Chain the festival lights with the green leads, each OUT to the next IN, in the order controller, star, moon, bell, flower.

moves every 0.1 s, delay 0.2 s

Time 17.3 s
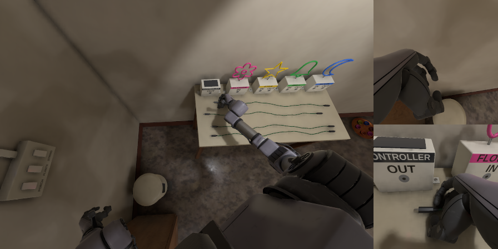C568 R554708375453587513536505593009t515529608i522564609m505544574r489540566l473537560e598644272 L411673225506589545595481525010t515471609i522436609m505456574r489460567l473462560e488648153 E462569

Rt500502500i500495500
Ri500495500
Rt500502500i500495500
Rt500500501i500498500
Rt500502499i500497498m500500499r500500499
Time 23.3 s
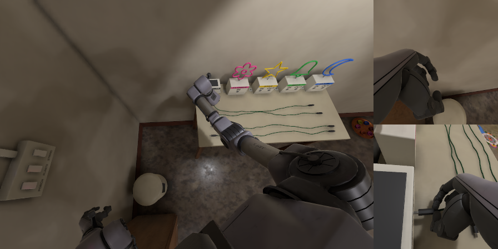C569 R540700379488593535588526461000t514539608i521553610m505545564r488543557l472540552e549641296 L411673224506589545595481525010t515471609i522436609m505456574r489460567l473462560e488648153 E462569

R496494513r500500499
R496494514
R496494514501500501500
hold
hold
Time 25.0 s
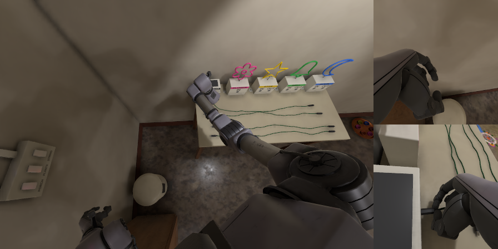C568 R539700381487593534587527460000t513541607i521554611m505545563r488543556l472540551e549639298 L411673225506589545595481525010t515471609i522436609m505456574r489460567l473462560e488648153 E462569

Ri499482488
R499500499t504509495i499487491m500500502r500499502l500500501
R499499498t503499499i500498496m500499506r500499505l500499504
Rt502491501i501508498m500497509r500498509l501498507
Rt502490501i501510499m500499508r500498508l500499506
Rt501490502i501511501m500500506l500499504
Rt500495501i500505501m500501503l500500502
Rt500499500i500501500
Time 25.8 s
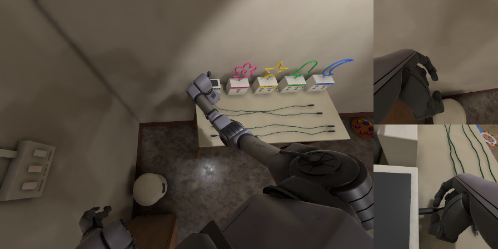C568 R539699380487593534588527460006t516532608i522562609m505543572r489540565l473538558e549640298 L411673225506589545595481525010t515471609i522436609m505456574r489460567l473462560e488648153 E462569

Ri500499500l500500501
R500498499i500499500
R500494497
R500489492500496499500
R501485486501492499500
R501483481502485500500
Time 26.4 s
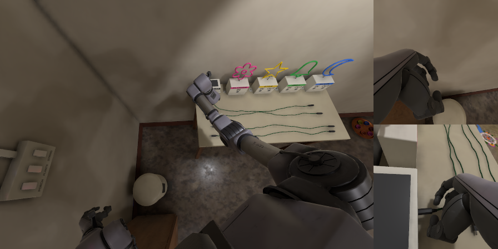C568 R539698380487593534588527460010t516529608i522564610m505543574r489540566l473538560e549640297 L411673225506589545595481525010t515471609i522436609m505456574r489460567l473462560e488648153 E462569

R501483479503478500500
R501484478503474500500
R501487479503474499500
R500488479503474499500
R500488478503474500500
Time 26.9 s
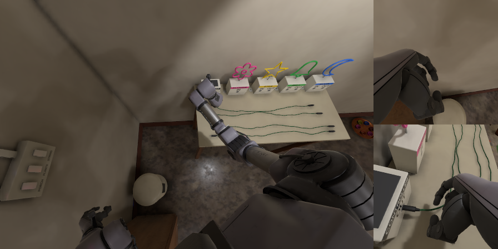C568 R539689370478592533596527489010t516529608i522564610m505543574r489540566l473538560e559648283 L411673225506589545595481525010t515471609i522436609m505456574r489460567l473462560e488648153 E462569

R500489476504474500500
R501489475504474500500
R500489473503473500500
R499489473503474500500
R499489469503474500500
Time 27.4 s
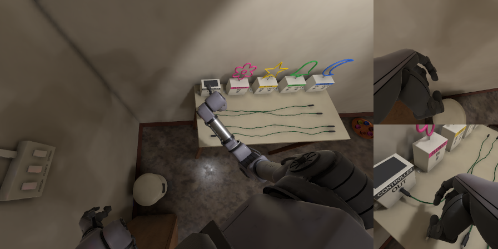C568 R539683356464590523588525540010t516529608i522564610m505543574r489540566l473538560e575652263 L411673225506589545595481525010t515471609i522436609m505456574r489460567l473462560e488648153 E462569

R498489464503473500500
R498488459503474500500
R498487455503475500500
R498489459503481500500
R498492467502487500500
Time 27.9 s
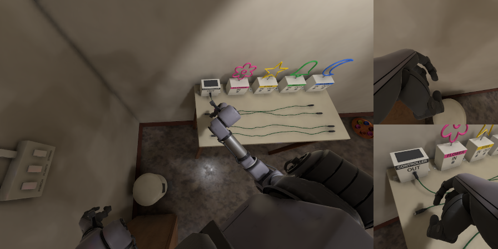C568 R538676337456590509560521577010t516529608i522564610m505543574r489540566l473538560e588650244 L411674225506589545595481525010t515471609i522436609m505456574r489460567l473462560e488648153 E462569

R498495481501493501500
hold
R500500499
hold
hold
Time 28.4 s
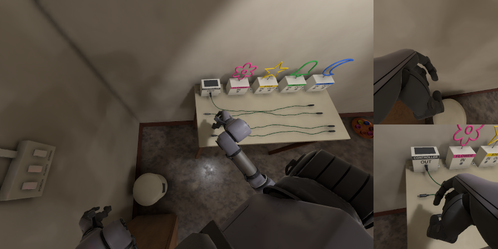C568 R537673325455589504545519587010t516529608i522564610m505543574r489540566l473538560e589648233 L411673225506589545595481525010t515471609i522436609m505456574r489460567l473462560e488648153 E462569

B499497498
B497490492
B494481484
B491471477
B488463470
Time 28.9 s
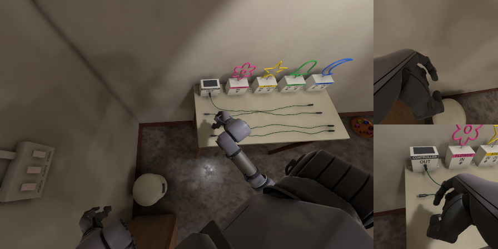C569 R537673325455589504546519587010t516529608i522564610m505543574r489540566l473538560e590648233 L411673225506589545595481525010t515471609i522436609m505456574r489460567l473462560e489648154 E462569

B485457464
B482450458
B480445454
B478439449
B476436446
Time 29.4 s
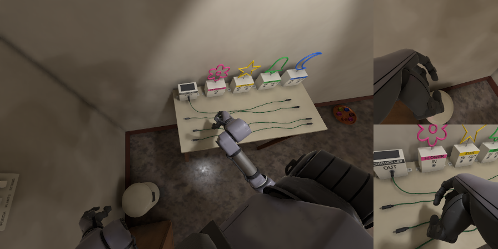C568 R537673325455589504546519587010t516529608i522564610m505543574r489540566l473538560e589648233 L411673225506589545595481525010t515471609i522436609m505456574r489460567l473462560e488648153 E462569

R501500500 B475433444
B475433444
B475431443
B476433445
B476435446
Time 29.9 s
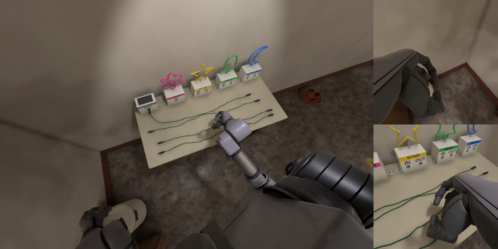C568 R537673325455589504546519587010t516529608i522564610m505543574r489540566l473538560e590648234 L411673225506589545595481525010t515471609i522436609m505456574r489460567l473462560e488648153 E462569

B477439448
B479442451
B481447455
B484453461
B486461467
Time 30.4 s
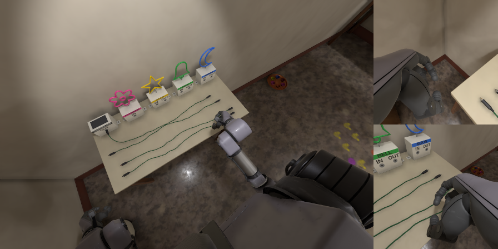C568 R538673325455589504546519587010t516529608i522564610m505543574r489540566l473538560e589648234 L411674225506589545595481525010t515471609i522436609m505456574r489460567l473462560e488648153 E462569

B489468474
B492476481
B495485488
B498494494
B501495495
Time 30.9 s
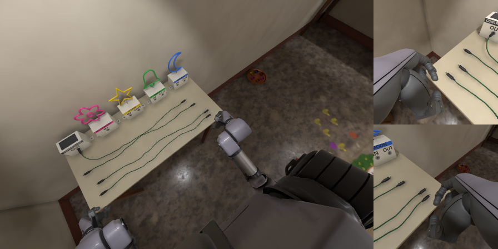C568 R538673325455589504546519587010t516529608i522564610m505543574r489540566l473538560e590648233 L411674225506589545595481525010t515471609i522436609m505456574r489460567l473462560e489648154 E462569

B504489491
B507478483
B509469476
B511460469
B513453463
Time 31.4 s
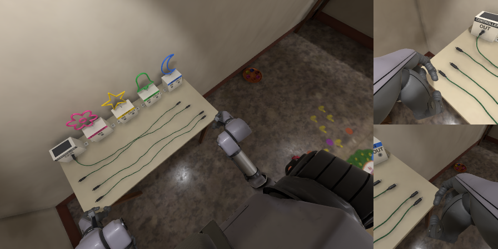C569 R537673325455589504546519587010t516529608i522564610m505543574r489540566l473538560e589648234 L411673224506589545595481525010t515471609i522436609m505456574r489460567l473462560e488648153 E462569

B515447458
B516442454
B517435449
B517432447
B518431446
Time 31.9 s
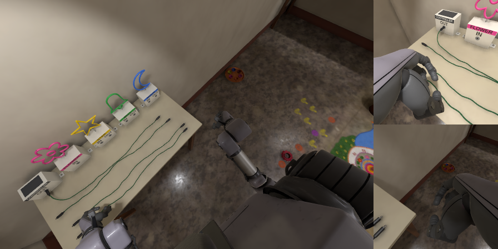C569 R537673325455589504546519587010t516529608i522564610m505543574r489540566l473538560e592648235 L411673224506589545595481525010t515471609i522436609m505456574r489460567l473462560e490648157 E462569

B518431445
B518430444
B517433447
B517434448
B517439452
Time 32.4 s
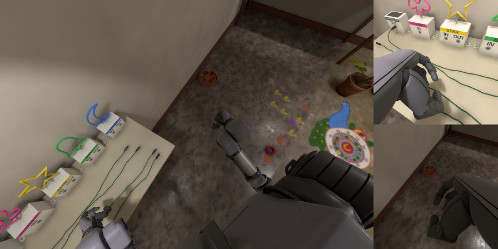C568 R537673325455589504546519587010t516529608i522564610m505543574r489540566l473538560e589648233 L411674225506589545595481525010t515471609i522436609m505456574r489460567l473462560e488648153 E462569

B516444455
B513451461
B511457466
B510464472
B508473478
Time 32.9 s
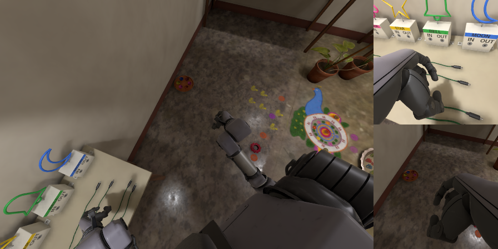C568 R537673325455589504545519587010t516529608i522564610m505543574r489540566l473538560e589648233 L411674225506589545595481525010t515471609i522436609m505456574r489460567l473462560e488648153 E462569

B505483486
B503492493
hold
hold
hold
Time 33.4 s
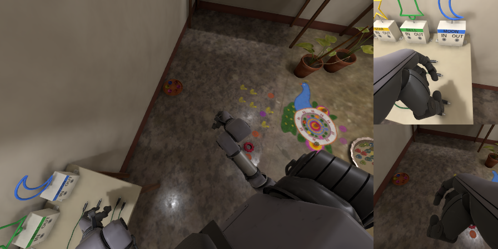C568 R538673325455589504546519587010t516529608i522564610m505543574r489540566l473538560e589648234 L411674225506589545595481525010t515471609i522436609m505456574r489460567l473462560e488648153 E462569

hold
hold
hold
hold
E503500
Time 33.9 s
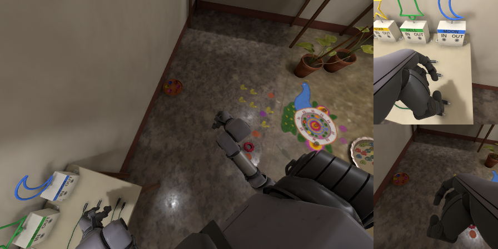C568 R537673325455589504546519587010t516529608i522564610m505543574r489540566l473538560e589648233 L411673225506589545595481525010t515471609i522436609m505456574r489460567l473462560e488648153 E462569

E519499
E547497
E580495
E612493
E636491
E651490
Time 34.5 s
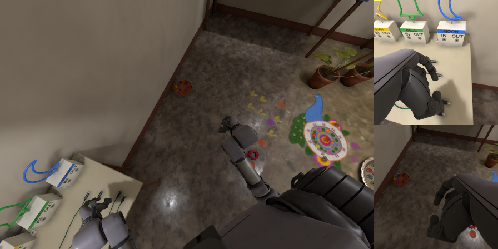C568 R550673319456589511558519579010t516529608i522564610m505543574r489540566l473538560e587648220 L409674238513589543598481510010t515471609i522436609m505456574r489460567l473462560e475648156 E471568

E656490
E648490
E629492
E602493
E568496
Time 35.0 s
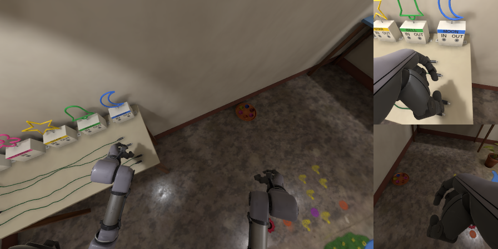C565 R590674263476589538597519517010t516529608i522564610m505543574r489540566l473538560e549648166 L433674302539589523578481440010t515471609i522436609m505456574r489460567l473462560e424648197 E514565

hold
hold
hold
hold
hold
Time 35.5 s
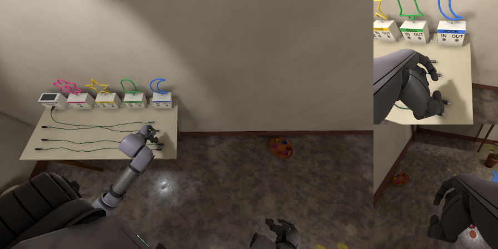C564 R592674229491589544596519481010t516529608i522564610m505543574r489540566l473538560e519649153 L460674322545589507551481416010t515471609i522436609m505456574r489460567l473462560e413648227 E536564

hold
L499501502
L493504510
L486508521501501500500
L478513532502501500500
L474516538503501500500
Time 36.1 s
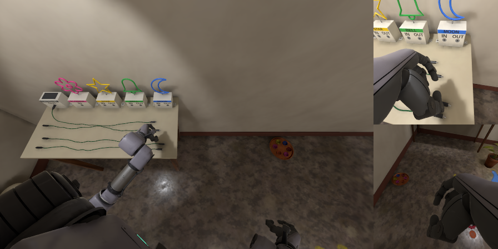C564 R592674228491589544596519480010t516529608i522564610m505543574r489540566l473538560e518649153 L459675325545589507550481416010t515471609i522436609m505456574r489460567l473462560e410648230 E536564

L472518540503502500500
L472519541504503500500
L473521540505503500500
L474524538506503500500
L478524533507503500500
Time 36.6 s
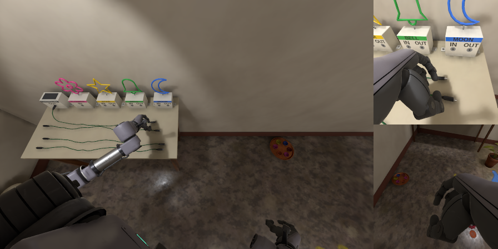C564 R592674228491589545596519480010t516529608i522564610m505543574r489540566l473538560e518648153 L445684345545589509547486413010t515471609i522436609m505456574r489460567l473462560e385636251 E536564

L482523526506504500500
L489520516505503500500
L494518509
L498511503502500500500
hold
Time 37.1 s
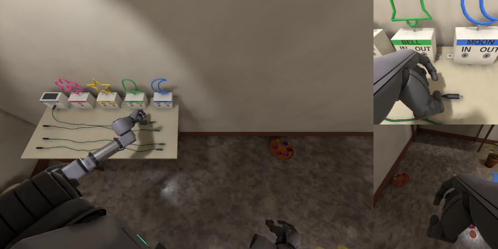C564 R592674228491589544596519480010t516529608i522564610m505543574r489540566l473538560e518649153 L435696359546587515541494409010t515471609i522436609m505456574r489460567l473462560e383633259 E536564

hold
hold
hold
L505506500
L509511501500501500500
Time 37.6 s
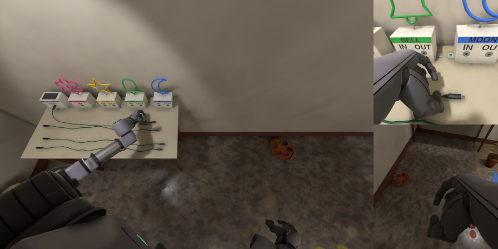C564 R592674228491589544596519480010t516529608i522564610m505543574r489540566l473538560e518649153 L435698359546587516541495409010t515471609i522436609m505456574r489460567l473462560e385635258 E536564

L512517501
L510520501
L507519500
L504516500
L501511500
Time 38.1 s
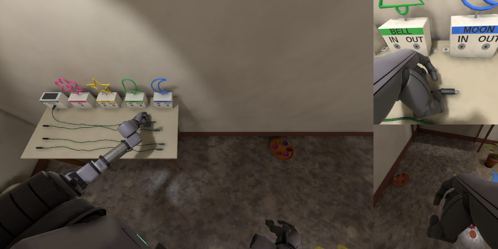C564 R592674228492589544596519480010t516529608i522564610m505543574r489540566l473538560e518649153 L440706360546587516541495409010t515471609i522436609m505456574r489460567l473462560e394642257 E536564

L500507500
L500503500
hold
hold
Lt500494500i500503500
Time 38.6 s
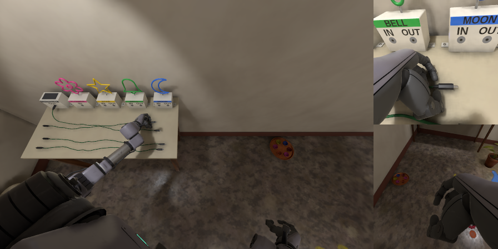C564 R592674228491589544596519480010t516529608i522564610m505543574r489540566l473538560e518649153 L440709359546587516541495409010t515471608i522436609m505456574r489460567l473462560e397643257 E536564

Lt500493500i499504500
Li500504500
L500501500i500505500
Li500504500
Lt500499500i500505500
Lt500498500i500505500
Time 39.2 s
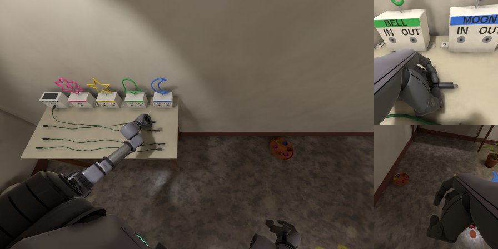C564 R592674228491589544596519480010t516529608i522564610m505543574r489540566l473538560e518649153 L440709359546587516541495409000t516464608i522442609m505456574r489460567l473462560e397643257 E536564

Lt500500499i500502499r500500499
Lt500495498i499505497m500500498r500500497l500500498
Lt501492497i500507495m500500497
Lt501493497m500500497r500500497l500500497
Lt501496499i500504498m500500497r500500497
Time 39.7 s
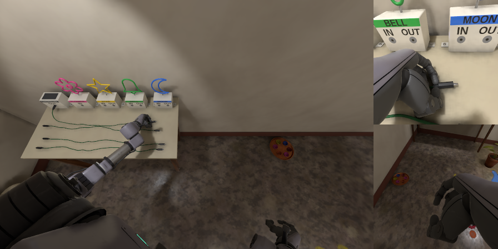C564 R592674228491589544596519480010t516529608i522564610m505543574r489540566l473538560e518649153 L440709360546587516541495409000t516464607i522446609m505456573r489460565l473462559e397643257 E536564

Lt501498500i500503499m500500497r500500497l500500498
Lm500500497r500500497l500500498
Lm500500497r500500497l500500498
L499496499t500497499m500500497r500499498l500500498
L496489497l500499498
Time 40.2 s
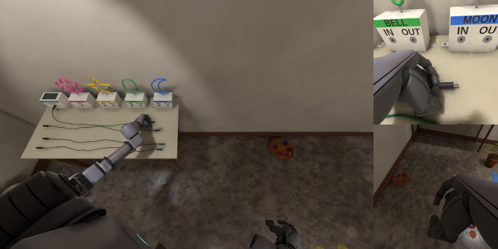C564 R592674228491589544596519480010t516529608i522564610m505543574r489540566l473538560e518649153 L440709359546587516541495409000t516463607i521446609m505456568r489460560l473462555e397643257 E536564

L489483495499496500500i500504498m500499498r500499499
L479479494498488500500
L470479494497481500500
L463482495496476500500t501496499i500504498l500499499
L458486497496473500500t501495498i499505497m500500499r500499499
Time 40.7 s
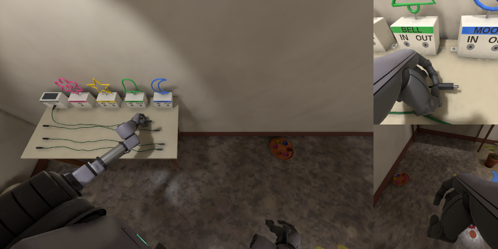C564 R592674228491589544596519480010t516529608i522564610m505543574r489540566l473538560e518649153 L434702357544588519551493414000t515463608i521446609m505455565r488458558l473461553e390639256 E536564

L456489498496472500500t501494498i499506497l500499499
L456492499496473499500t501494497i499507496m500500498r500499499l500499499
L455493500496473499500t502493497i500508495
L454495501496473500500t502492497r500500499
L455496502496472500500
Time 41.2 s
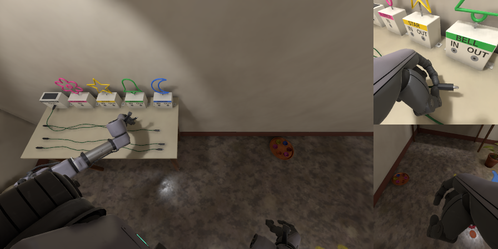C564 R592674228491589545596519480010t516529608i522564610m505543574r489540566l473538560e518649153 L409695356532589532586486451000t514462607i521447609m505455563r488457557l472460551e375625261 E536564

L456498503496472500500
L455499504495473500500i499508495
L455500505495473500500
L456501506496473500500
L458503508496473500500
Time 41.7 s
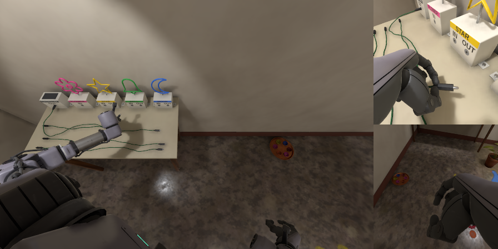C564 R592674228491589544596519480010t516529608i522564610m505543574r489540566l473538560e518649153 L387694358517591537599484494000t514461608i521447610m505455563r488457556l472460551e370617269 E536564

L459505510496473500500
L461507512496475500500
L468509513496479500500
L479510513497486500500
L488511513499493500500
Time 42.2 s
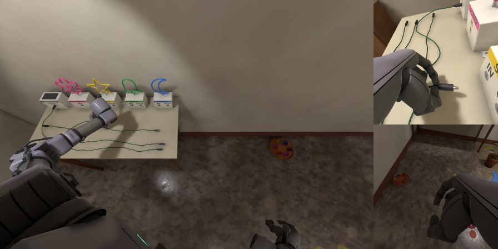C564 R592674228491589544596519480010t516529608i522564610m505543574r489540566l473538560e518649153 L365697362501594535590484541000t514461608i521447610m505455563r488457556l472460551e375618279 E536564

L495509510
hold
L500501501t502494497i499507496
Lt502496499i500505498
Lt502497499i500504498m500500501
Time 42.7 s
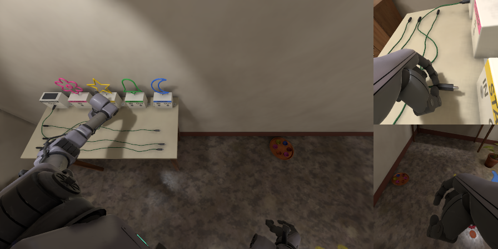C564 R592674228491589544596519480010t516529608i522564610m505543574r489540566l473538560e518649153 L360701367498594533586485549000t514461608i521447610m505455563r488457556l472460551e386625286 E536564

L500501505r500500501l500501501
L500501514501501501500m500500502
L502501519502501502500r500500502
L502501519
L501501514502500501500t501496498i499505497
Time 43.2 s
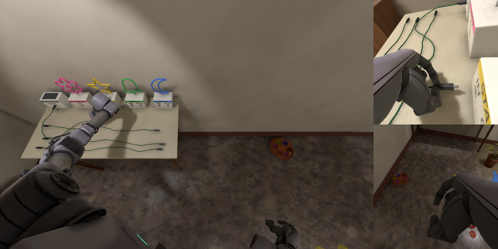C564 R592674228491589544596519480010t516529608i522564610m505543574r489540566l473538560e518649153 L360701371497594534586485549000t515462608i521447610m505455564r488457557l472461552e389626288 E536564

L500500510
L500500506
L501500504
L501499504
hold
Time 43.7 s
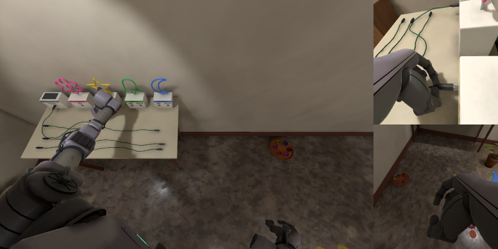C564 R592674228491589544596519480010t516529608i522564610m505543574r489540566l473538560e518649153 L360701376496593536586485548000t514462608i521447610m505455565r488457558l472461552e397628294 E536564

Lt502495498i500506496m500500499r500500499
Lt502494498i499507496r500500498l500499499
Lt502493497i499508495m500500498
L500498502500502500500t503489495i499512493m500500499
L500496503500504500500t504485492i499516489
L500495504500504500500t504485492
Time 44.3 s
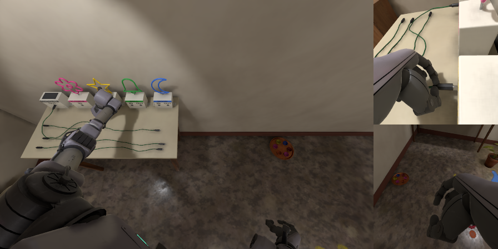C564 R592674228491589544596519480010t516529608i522564610m505543574r489540566l473538560e518649153 L361701377496593536586485548000t514461608i521447610m505455564r488457556l472460551e397628294 E536564

L501496506500503500500t504485492
L502497508i499517488
L503497510
L503496512
L504495513
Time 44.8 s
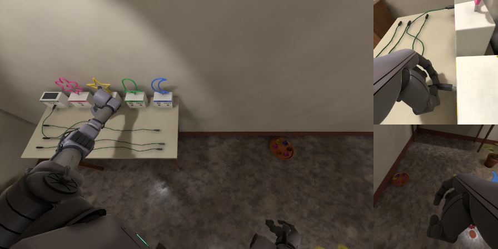C564 R592674228491589544596519480010t516529608i522564610m505543574r489540566l473538560e518648153 L360700377497594535588486544000t513459607i521446610m505455563r488457556l472460551e397628294 E536564

L505494514
L505494516
L505494516
L506494516
L504496511
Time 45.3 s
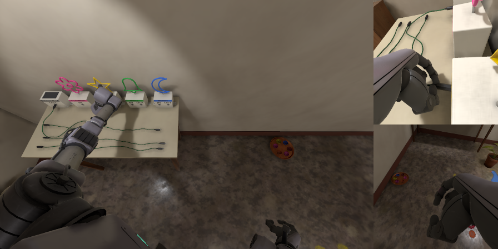C564 R592674228491589544596519480010t516529608i522564610m505543574r489540566l473538560e518648154 L360700379497594534588487545000t512457606i522445610m505455563r488457556l472460551e400627298 E536564

L501500502
L499501497
L500501497
hold
hold
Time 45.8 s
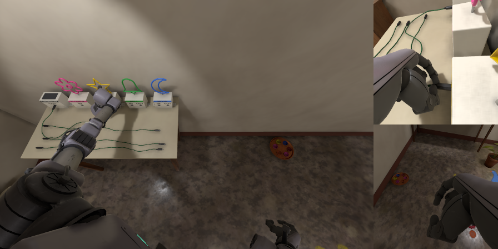C564 R592674228491589544596519480010t516529608i522564610m505543574r489540566l473538560e518649153 L360700378497593536588486544000t513458607i521446611m505455563r488457556l472460551e397628295 E536564

hold
L501501500502497500500
L502501500503495500500
L502500502503496500500
L502499504
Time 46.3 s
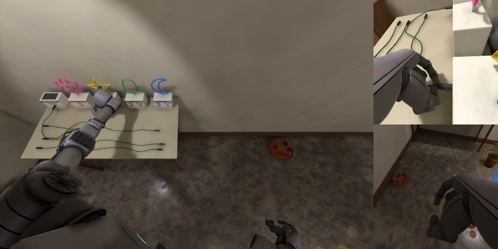C564 R592674228491589544596519480010t516529608i522564610m505543574r489540566l473538560e518649153 L360701378497593537587485546000t513459607i521446611m505455563r488457556l472460551e398628294 E536564

L502498507
L502497509
L503496511
L503494514
L503494515
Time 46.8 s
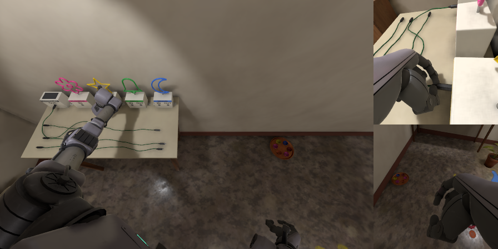C564 R592674228491589544596519480010t516529608i522564610m505543574r489540566l473538560e518648153 L361701379495592538586484549000t512458607i521446611m505455563r488457556l472460551e400628296 E536564

L504493516
L504493517
L503494515
L501497505
L499499496
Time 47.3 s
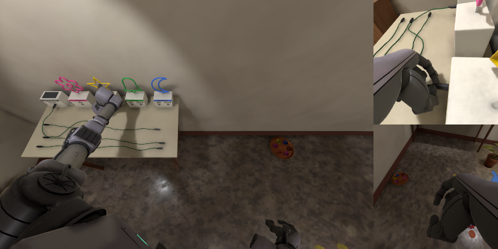C564 R592674228491589544596519480010t516529608i522564610m505543574r489540566l473538560e518648154 L361701380495593537585485550000t512458606i522445610m505455563r488457556l472460551e402627299 E536564

L498500495
hold
hold
L500501498
hold
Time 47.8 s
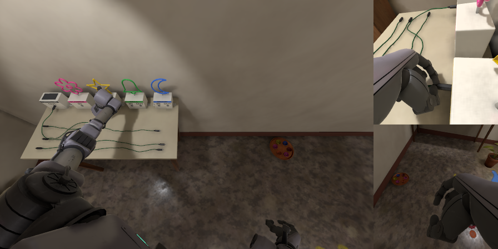C564 R592674228491589544596519480010t516529608i522564610m505543574r489540566l473538560e518649153 L360701379496592539586484548000t513459607i521446611m505455563r488457556l472460551e397628294 E536564

Lt504492495i499511491m500500502r500501502l500501501
L500500497t503503500i500499497m500501507r500502506l500501504
Lt502511501i501491498m500500508r500502508l501503506
Lt502511501i501490499m500500506r500502507l501502506
Lt501510502i501491501m500500505r500500504l500501504
